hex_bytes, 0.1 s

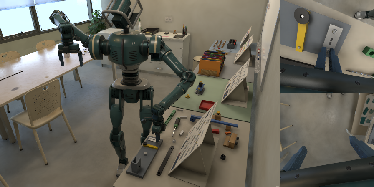R -422 440 1251, 0 100 0, 98 0 -18, 110. L 79 887 1084, 1 100 0, 33 0 95, 9. Base. Camera 925, -2 46 89, 100 3 0

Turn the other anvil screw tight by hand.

8008008008008008000007FC7FD80180D7F2AB4FFF800800800
